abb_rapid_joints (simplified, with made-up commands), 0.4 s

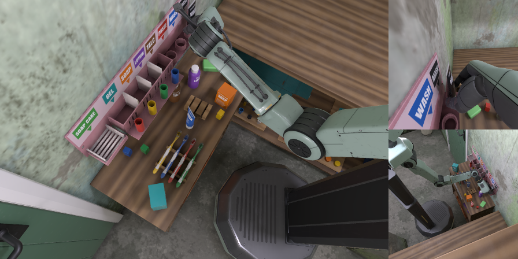R joints 36 19 84 -41 -71 107, 535 -494 954, 48 -38 -79, -61 -79 1, 12, tips 19 34 148, 21 76 150, 9 54 76, -13 52 67. Torso joints 745. Camera 504 155 1654, -3 -37 -93, -99 -11 7
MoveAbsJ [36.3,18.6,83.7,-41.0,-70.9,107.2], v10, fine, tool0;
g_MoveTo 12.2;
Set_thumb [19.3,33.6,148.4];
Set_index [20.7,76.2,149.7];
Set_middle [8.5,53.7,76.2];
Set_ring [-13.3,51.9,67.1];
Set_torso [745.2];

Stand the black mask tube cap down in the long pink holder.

MoveAbsJ [36.3,18.5,82.0,-41.5,-69.5,108.5], v30, fine, tool0;
g_MoveTo 0.0;
Set_thumb [21.3,44.6,146.4];
Set_index [21.7,67.2,147.7];
Set_middle [8.5,53.5,76.2];
Set_ring [-13.3,51.9,67.0];
